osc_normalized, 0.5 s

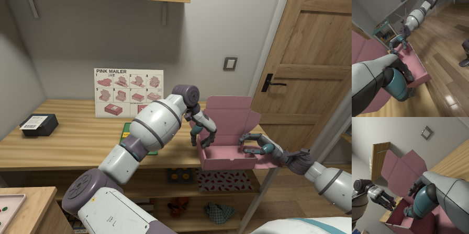R 676 -66 86, -11 99 -6, 98 12 17, 37, tips 21 29 154, 30 86 155, 5 86 155. L 673 158 105, 0 14 -99, -4 99 14, 23, tips 21 -36 153, 30 -80 155, 5 -80 154. Base. Camera 89 338 649, 82 -9 -56, -7 -100 6

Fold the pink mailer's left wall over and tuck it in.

[0.000, 0.000, 0.000, 0.000, 0.000, 0.000, 0.27, 0.006, -0.002, 0.002, 0.000, 0.000, 0.000, 0.000, 0.000, 0.000, -0.001, 0.003, -0.152, 0.000, 0.000, 0.000, 0.60, 0.000, 0.000, 0.000, 0.000, 0.000, 0.000, 0.000, 0.000, 0.000, 0.000, 0.000, 0.000]
